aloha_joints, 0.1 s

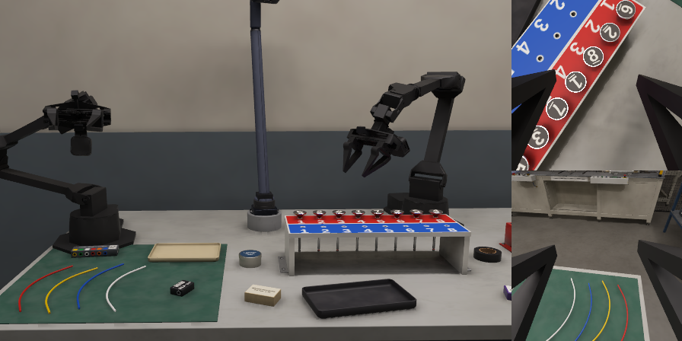R joints 73 -78 144 -71 79 -121, 257 -473 1178, 98 2 -22, 3 -100 5, 66. L joints 50 -24 123 13 48 158, 251 187 1059, 22 -52 -82, -92 -39 0, 66. Camera 1424 -236 1291, -97 14 -19, 15 99 0
[0.880, -0.415, 2.152, 0.221, 0.832, 2.750, 0.99, 1.277, -1.357, 2.508, -1.241, 1.383, -2.112, 1.00]

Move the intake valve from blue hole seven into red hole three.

done
